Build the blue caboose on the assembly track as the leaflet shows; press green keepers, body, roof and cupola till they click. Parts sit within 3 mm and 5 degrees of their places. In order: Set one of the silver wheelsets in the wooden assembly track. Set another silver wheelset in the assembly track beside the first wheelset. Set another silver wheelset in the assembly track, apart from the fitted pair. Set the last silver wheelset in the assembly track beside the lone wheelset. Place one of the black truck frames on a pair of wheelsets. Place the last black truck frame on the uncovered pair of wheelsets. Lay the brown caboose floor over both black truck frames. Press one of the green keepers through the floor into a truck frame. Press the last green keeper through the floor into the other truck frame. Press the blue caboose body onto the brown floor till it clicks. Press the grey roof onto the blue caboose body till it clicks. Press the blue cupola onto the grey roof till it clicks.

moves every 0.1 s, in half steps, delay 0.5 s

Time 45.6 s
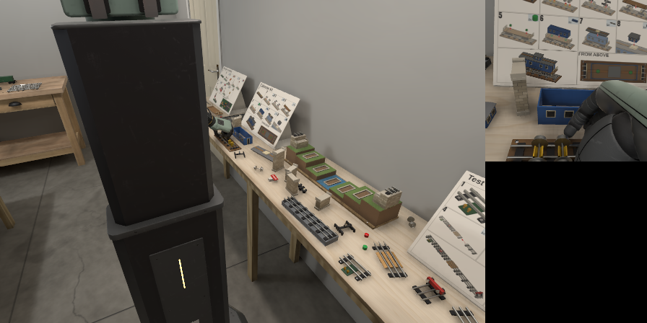C530 R467662621496586551599498511033t519520649i519592650m508553584r487548576e434593502

R500476497
R500466492
R501462482
R503468465
R507476452
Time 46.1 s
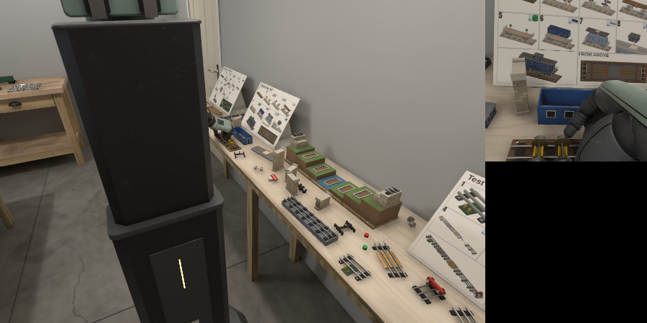C530 R467660621496586551599498511033t519520649i519592650m508552589r487548580e434593501

R506486453
R505492463
R504496479
hold
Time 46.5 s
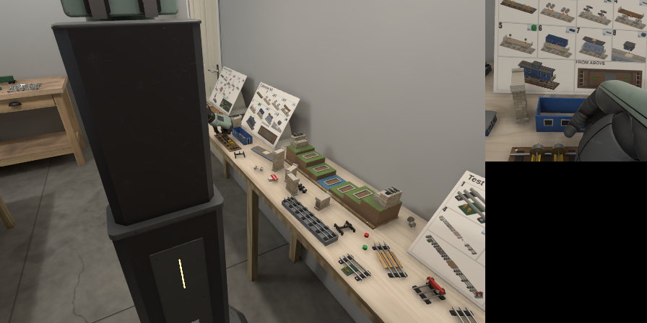C530 R468654618496586551599498511033t519520649i519592650m508552590r487548580e434600495

hold
hold
R511500477500502500500
R523500453500504500500
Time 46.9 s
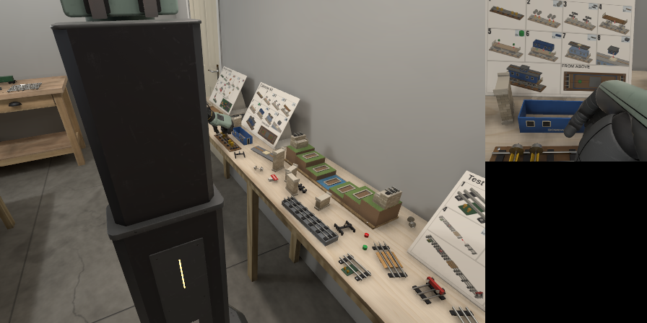C530 R469650608496586551599498511033t519520649i519592650m508552590r487548580e434607486

R532502434500504500500
R537500423500506500500
R543502414500506500500
R544502410500506500500
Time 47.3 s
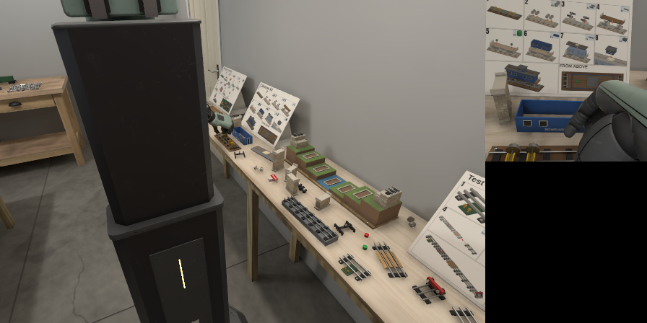C530 R469650608496586551599498511033t519520649i519592650m508552590r487548580e434608485

R547502407497508500500
R547502407497508500500
R546504408500506500500
R546504408500506500500
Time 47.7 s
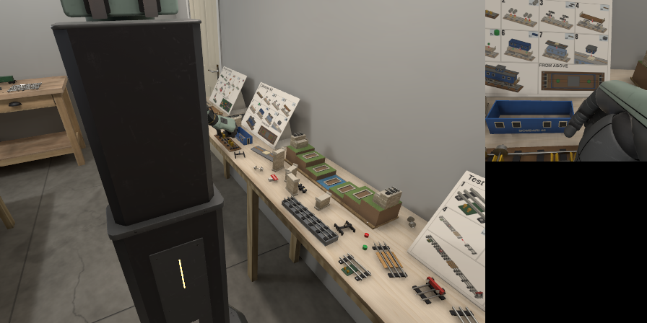C530 R477650592498586551600498507033t519520649i519592650m508552590r487548580e436616471

R547502407499508501500
R547502407499508501500
R546502408500506500500
R546502408499506499500
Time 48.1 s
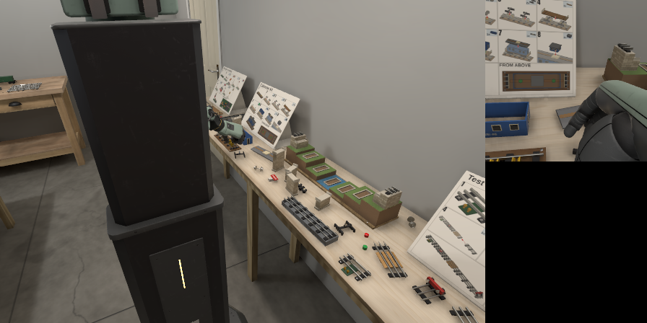C530 R487651572501586550600498502033t519520649i519592650m508552590r487548580e436623455

R544502407499508499500
R544500410500508500500
R542500418500506500500
R535502428500506500500
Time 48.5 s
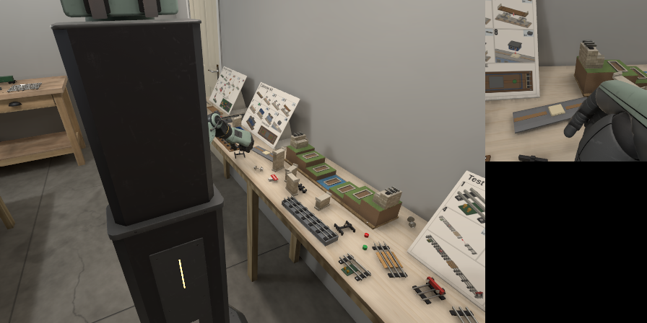C530 R497651551502586550600500497033t519520649i519592650m508552590r487548580e435626440

R528502444
R520502458497504500500
R509500479
R503500494
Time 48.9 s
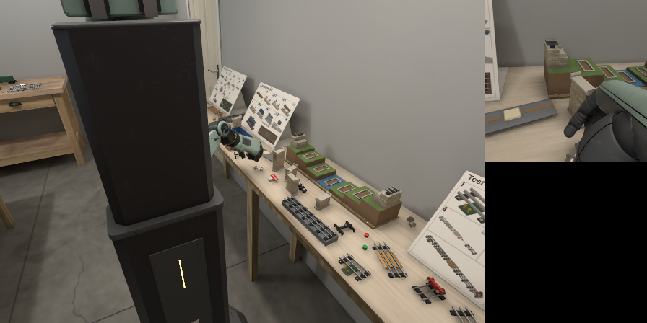C530 R507651531504586550600500492033t519520649i519592650m508552590r487548580e431627429

hold
hold
R503510520
R505520541
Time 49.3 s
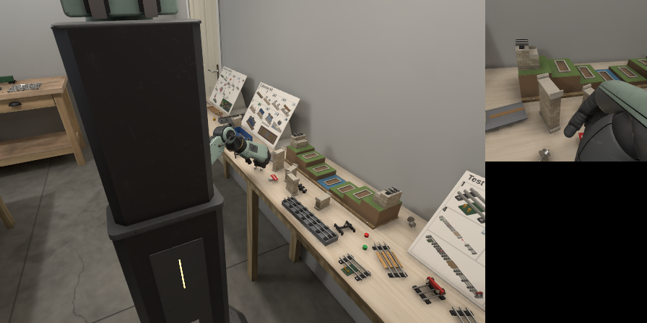C530 R513651519505587550599500489033t519520649i519592650m508552590r487548580e428627425

R504526545500502500500
R505528541
R504530528
R500530517
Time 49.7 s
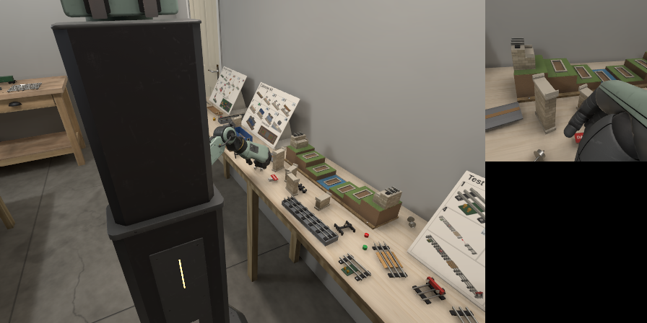C530 R513652519506587549599500489033t519520649i519592650m508552590r487548580e429627426

R499530507
R500526503t500502500i500498500
R500520500t500505500i500494500
R500516497t500509500i500491500
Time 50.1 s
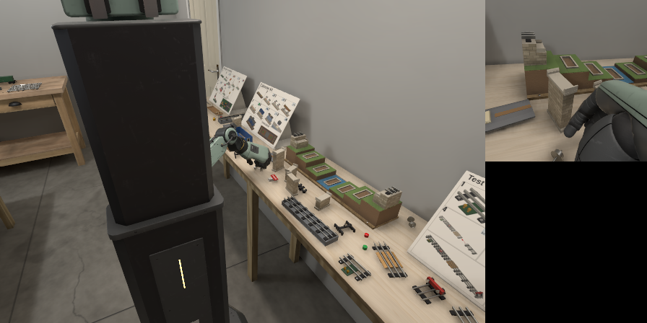C530 R514658529506587549599500488033t519520649i519592650m508552590r487548580e433627431

R501508499t500510500i500495500
Rt500504500i501494500
R500504500t499501499i500496499
Rt499504499i501492499m500500497r500500497
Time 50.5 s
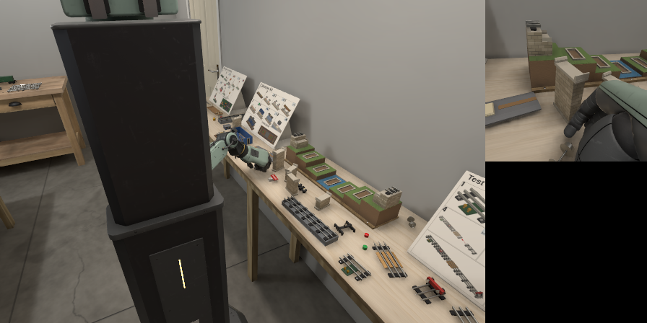C530 R514664530506587549599500488032t519521649i519591650m508552590r487548580e432627431

Rt499506498i501491498m500499496r500500496
Rt499508499
Rm500500496r500500497
Rm500500496r500500497
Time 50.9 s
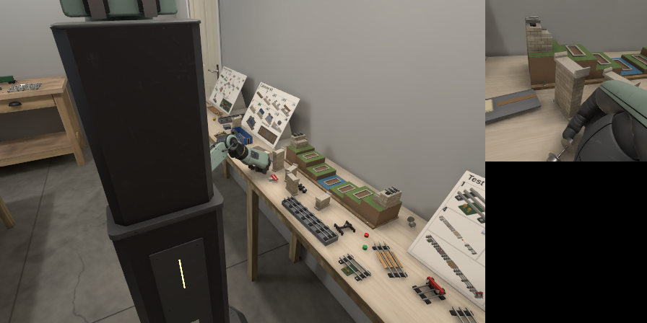C530 R514665530506587550599500488024t520526649i520586650m508552590r487548580e432627431

hold
Ri501492499m500500496r500501497
hold
Rm500500496r500501497
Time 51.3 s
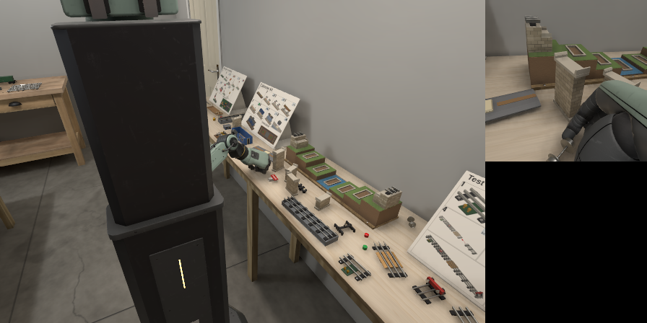C530 R515665530506587550599500488024t520525649i520584650m508551585r487548575e432627431

R500500500
R500488500m500501497r500501497
R499472501t500507499i501493499
R497452503t501505499i501496499m500502500r500501499
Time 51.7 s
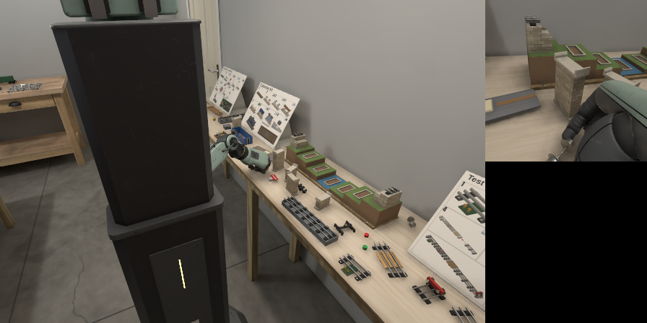C530 R515665530506587550599500488024t520525649i520584650m508552581r487549572e432627431

R493442510500496500500t501504499i500496499m500501503r500500502
R480450542500484500500m500500504r500500503
R468466572500472500500r500499503
R459482587500466500500
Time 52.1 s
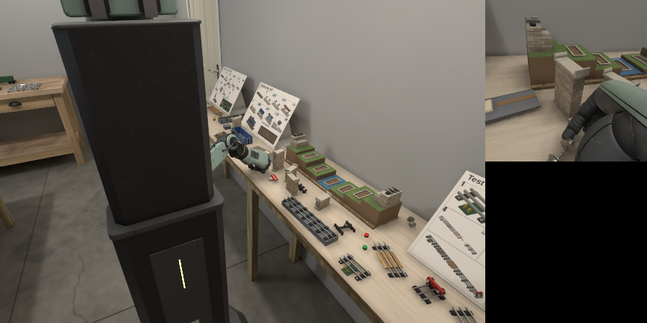C530 R515663530506587549599500488024t519525649i520584650m508552577r487550569e433627431

R456492593500464500500t501506499i501494499
R455498595500464500500
R454498592501464501500t501507499i501493499m500500499r500501499
R454498592501464501500t501508499i501492498m500501498r500501498
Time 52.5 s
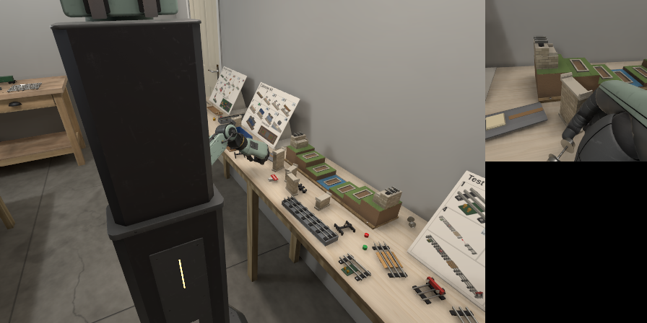C530 R511652537502587550600500496025t520525648i520585650m508553580r487550571e435626436

R456500593500466500500m500501497r500501497
R455500595501464501500i501492499m500501497r500501497
R455498595501464501500
R455498595501464501500
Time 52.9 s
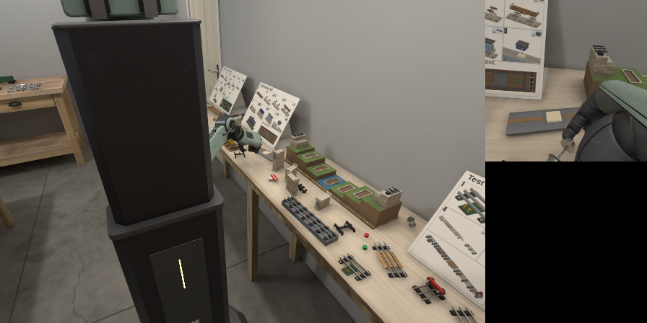C530 R501651557489587548597500523025t520525648i520584650m508553580r487550572e440624447

R456500593501466501500
R460502583501468499500
R467506570501474499500
R480522542501484501500
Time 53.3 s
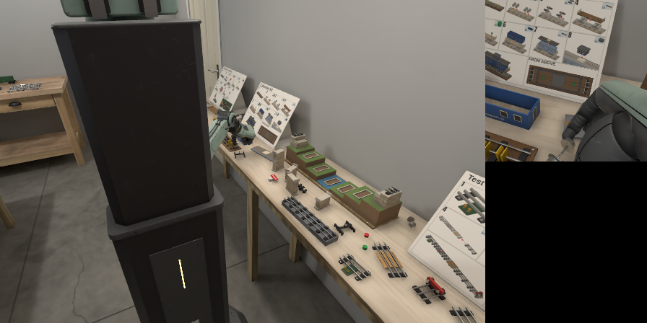C530 R490651578476587543588500548025t520525648i520584650m508554577r487551568e444620460

R491532516
R499524501
Rt500507499i501493498m500500499
Rt500506500i501494499m499500500
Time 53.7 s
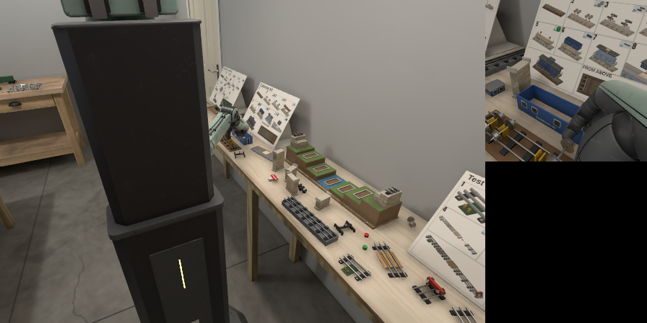C530 R480651597466587536572500569025t520525648i520584650m508554577r487551568e449612475

Rt500504500i500496499m500499502r500499502
R500502500t500505500m500499504r500499503
R499508501m500499504r500499503
R497514503r500499503
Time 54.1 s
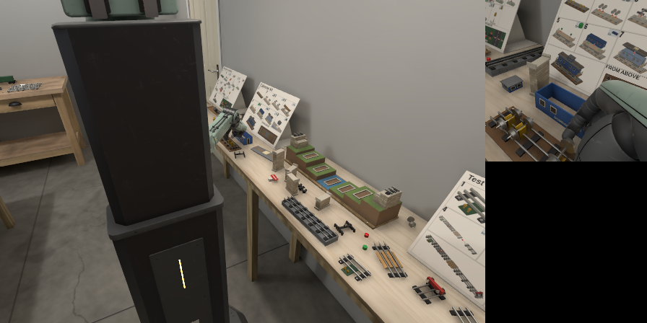C530 R478656601464587534569500572025t520525648i520584650m508554577r487551568e449611477

R499518501501502499500m500500502
R500518500
R500516500
R500512500
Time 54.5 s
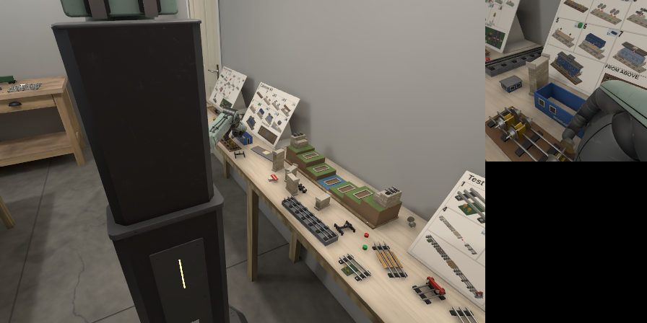C530 R478656601464587535569500572025t520525649i520584650m508553579r487550570e449611477

hold
hold
R500502500
hold
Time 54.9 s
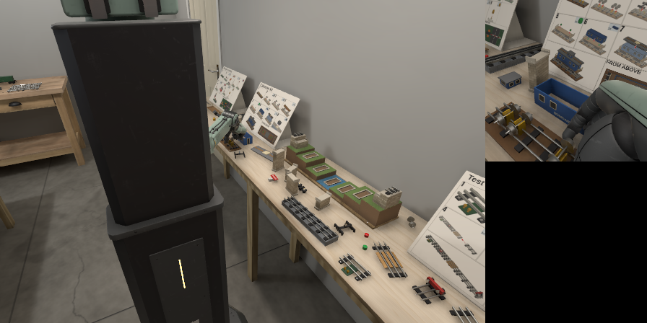C530 R478660601465587535570499572025t520525649i520585650m508553581r487550572e449611477

R500502500t500503499i500497499
Rt500501500i500499500
Rt500499500i500501500
hold
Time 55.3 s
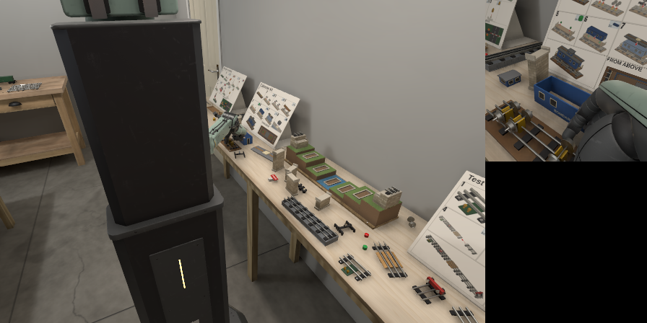C530 R478661601465587535570499571025t520525649i520584650m508553581r487550573e449611477

Rt500499500i500501500
Rt500499500i500501500
Rt500497500i500503500
Rt500495500i500506500m500500502r500499502
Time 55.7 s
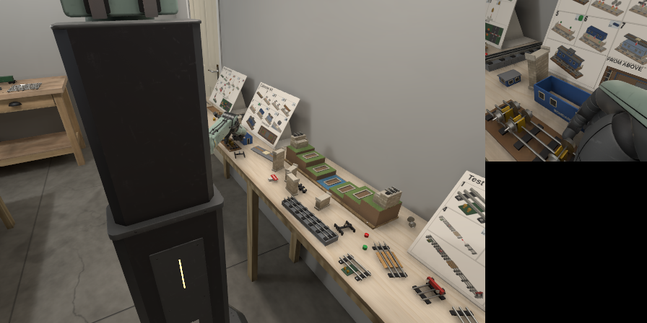C530 R478661601465587535570499571026t520524649i520585650m508553582r487550573e449611477

Rt500497500m500500505r500499504
Rm500500506r500499505
Rm500500505r500500505
hold
Rm500500502
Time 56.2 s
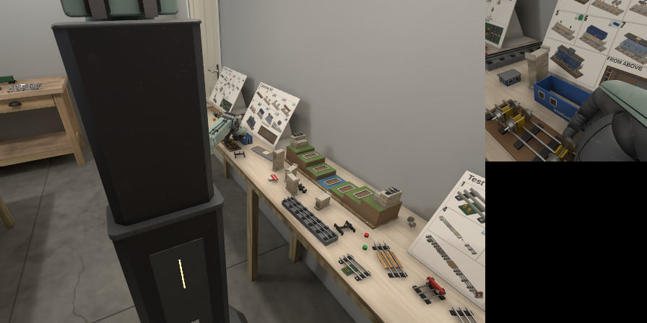C530 R478662601465587535570499571031t520521649i520589650m508553582r487549573e449611477

hold
R500498500
R500484500
R500468497
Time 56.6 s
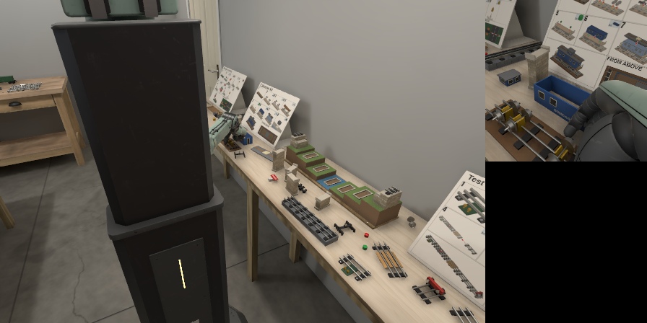C530 R478661601465587535570499571034t520519649i520592650m508553589r487549579e449611477

R504458482
R509456464
R513466457
R512482459
R508494474
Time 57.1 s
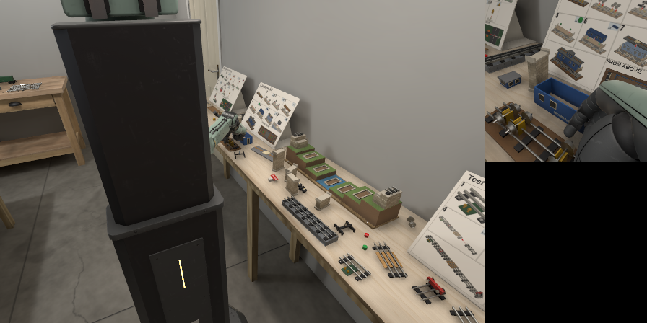C530 R478658601465587535570499571034t520519649i520592650m508553589r487549579e449611476

hold
hold
hold
R517488488499498499500
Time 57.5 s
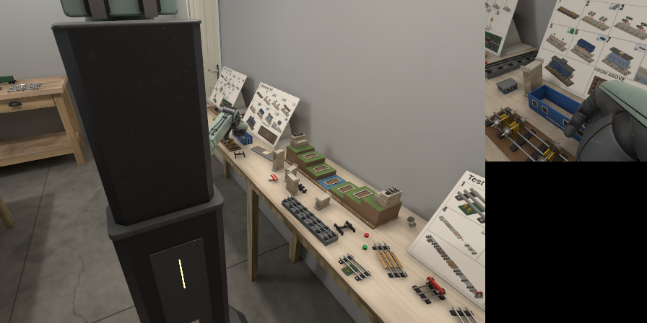C530 R481651593465587536570499571034t520519649i520592650m508553589r487549579e448615470

R536478474496498496500
R551470460494500495500
R561466453494500495500
R569462450493498493500
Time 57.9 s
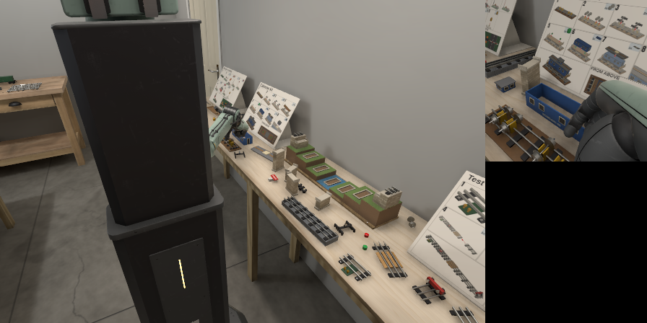C530 R481651592465587535570499571034t520519649i520592650m508553589r487549579e448615469

R572460447493498493500
R573458446493498493500
R576458446491498492500
R576458446491498492500
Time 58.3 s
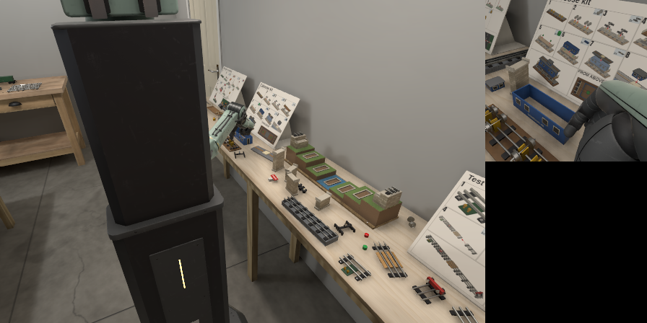C530 R492645584468589532570499572034t520519649i520592650m508553589r487549579e452615467

R575460444490498493500
R575458444491500492500
R575458444493500493500
R573460446493498493500
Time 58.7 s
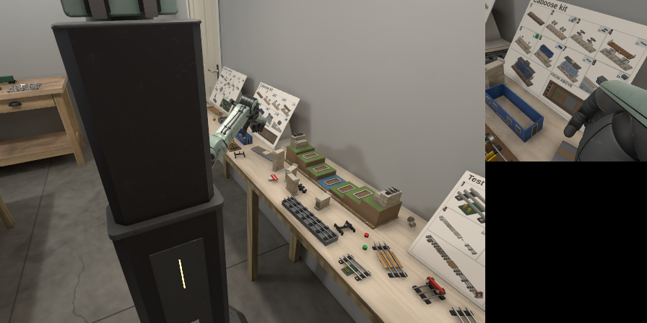C530 R508636571473592527568499573034t520519649i520592650m508553589r487549579e458614466

R572460447491498492500
R565462452493498493500
R557468457494498495500
R544476468494500495500
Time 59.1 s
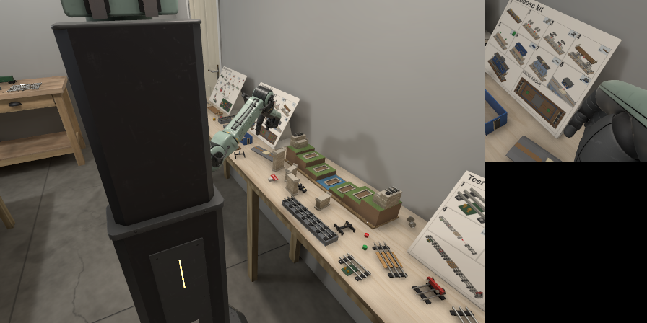C530 R525627559478595522568499573034t520519649i520592650m508553589r487549579e467611465

R533482476
R517490488497500497500
R504498496
hold
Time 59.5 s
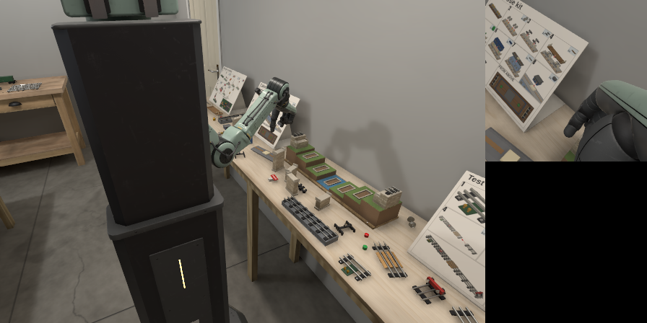C530 R540619547483597517567499574034t520519649i520592650m508553589r487549579e476607465

hold
B498500500
B491500500
B481500500
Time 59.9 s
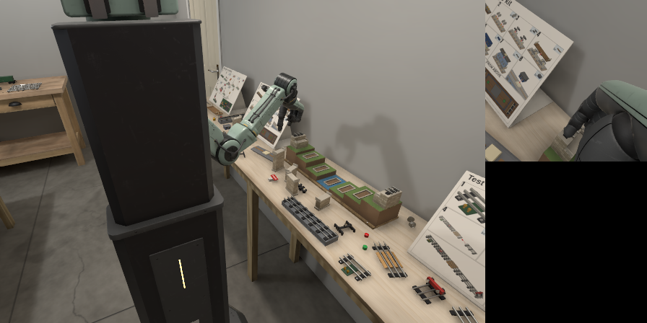C530 R545616544485598514567500574034t520519649i520592650m508553589r487549579e479605465

B472500501
R504496493501500501500 B464500502
R501498496 B456500502
B450500502
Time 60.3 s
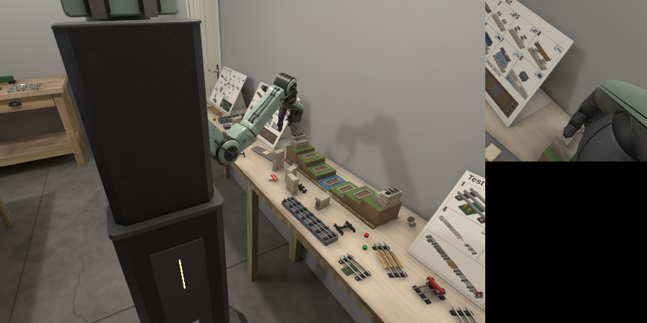C530 R545616543485598514567500574034t520519649i520592650m508553589r487549579e479605463

B445500502
B443500502
B442500502
B442500502
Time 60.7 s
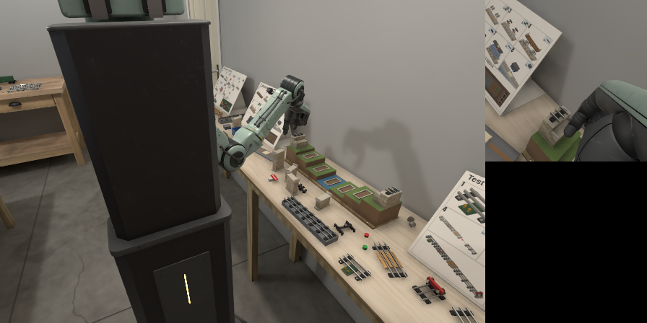C530 R551616529484598514567500575034t520519649i520592650m508553589r487549579e486605449

B443500502
B447500502
B453500502
B460500502
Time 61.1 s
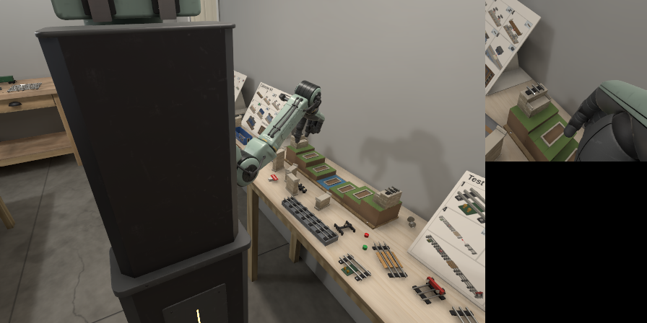C530 R561616507484598514566500575034t520519649i520592650m508553589r487549579e496605427

B468500501
B477500501
B486500500
hold
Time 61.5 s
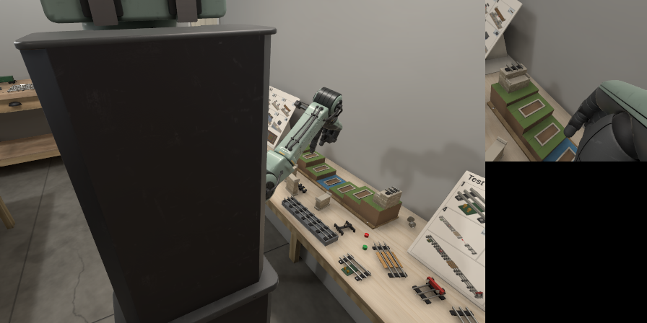C530 R571616486484598515566500575034t520519649i520592650m508553589r487549579e506605406

hold
hold
hold
hold
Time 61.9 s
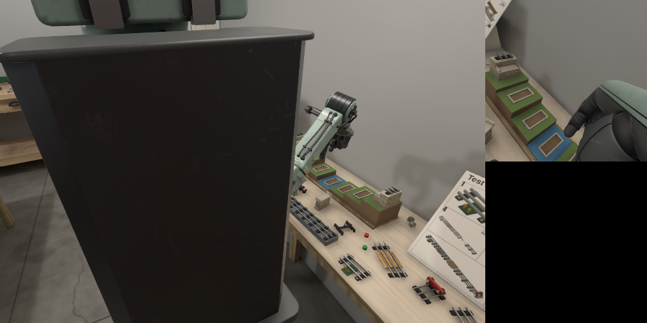C530 R575616477484598515565500576034t520519649i520592650m508553589r487549579e511605396

hold
hold
hold
R500502500
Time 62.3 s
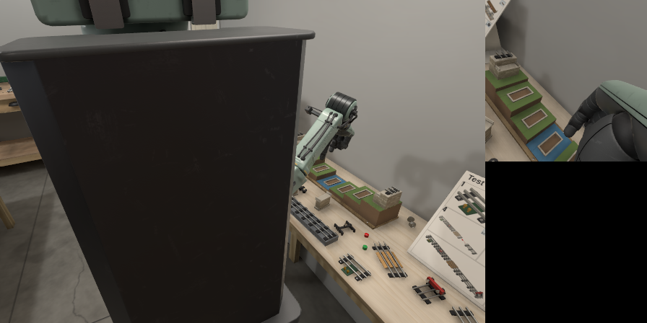C530 R575616477484598514566500576034t520519649i520592650m508553589r487549579e511605396

R500512500e500512500
R499528499e500528500
R499542499e499540499
R500550500e497544497
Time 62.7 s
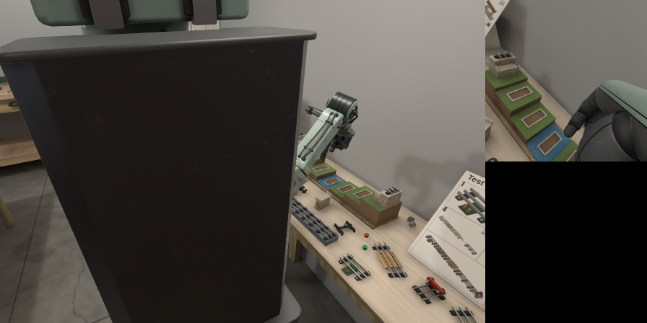C530 R575616477484598514566500575034t520519649i520592650m508553589r487549579e511605396

R500546500e499542499
R500540500e500540500
R500538500e500540500
R500538500e500540500
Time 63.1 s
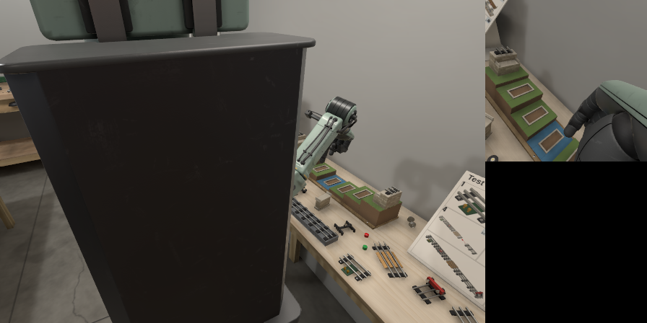C530 R575622477484598514566500576034t520519649i520592650m508553589r487549579e511611396

R500528500e503536503
R500512500e504522504
hold
hold
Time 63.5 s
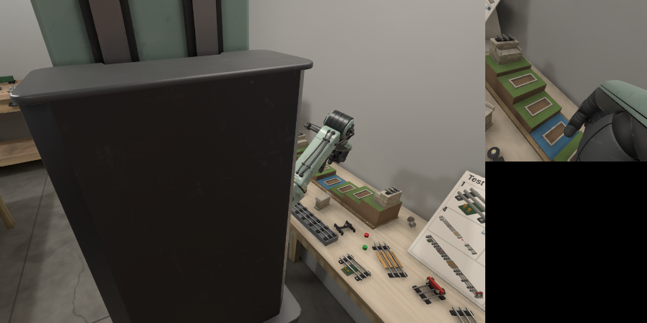C530 R575633477484598514566500576034t520519649i520592650m508553589r487549579e510620396

hold
hold
R508482494499500499500
R520458486
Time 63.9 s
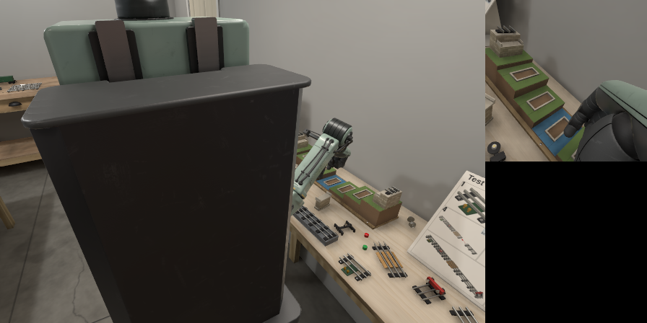C530 R575636477484598514566500575034t520519649i520592650m508553589r487549579e511625396

R531440477497500497500
R541436470496500496500
R558444458494500494500
R570464448493498493500
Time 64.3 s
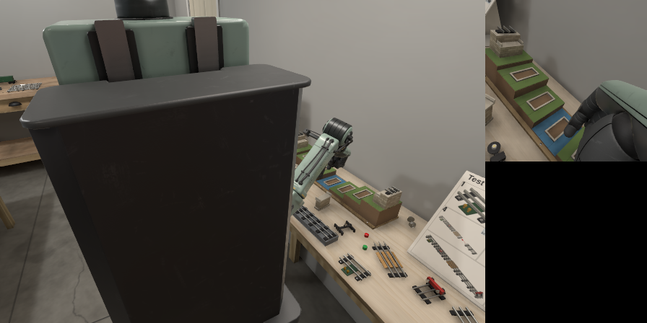C530 R576635476484598514566500576034t520519649i520592650m508553589r487549579e512624396

R579480443493498493500
R580492441493500493500
R581498440493500490500
R580498441493500490500
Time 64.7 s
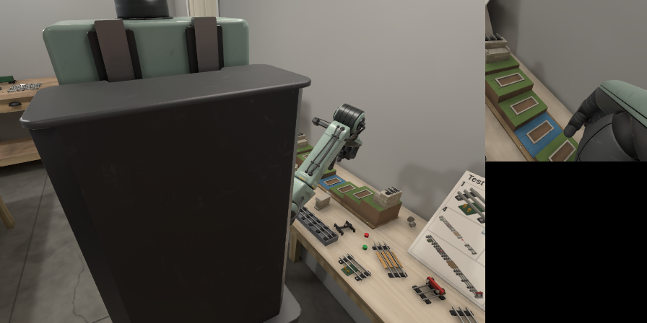C530 R586622469488599511566500575034t520519649i520592650m508553589r487549579e520617397

R580498441493500490500
R580500441493498490500
R580504441493500490500
R576514443493500490500
